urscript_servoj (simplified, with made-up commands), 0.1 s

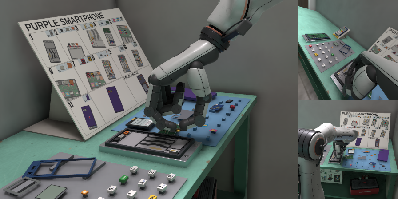R joints 13 0 115 28 55 -74, 569 29 808, -7 17 -98, 90 43 1, 0, tips 24 52 154, 26 77 157, 9 63 97, -14 59 86, -30 57 78. Torso joints 254. Base. Camera 281 654 1098, 47 -83 -30, -88 -47 -5
servoj([0.2185, -0.0023, 2.0105, 0.4840, 0.9609, -1.2924])
rq_move(255)
set_thumb([0.024, 0.052, 0.154])
set_index([0.026, 0.077, 0.157])
set_middle([0.009, 0.063, 0.097])
set_ring([-0.014, 0.059, 0.086])
set_little([-0.030, 0.057, 0.078])
set_torso([0.254])
set_base([0.000, 0.000, 0.0000])

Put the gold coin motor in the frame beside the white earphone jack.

servoj([0.1683, 0.0052, 2.0315, 0.5266, 0.8947, -1.2637])
set_thumb([0.025, 0.055, 0.153])
set_index([0.026, 0.075, 0.156])
set_middle([0.009, 0.063, 0.096])
set_ring([-0.014, 0.059, 0.085])
set_base([0.000, 0.000, 0.0001])
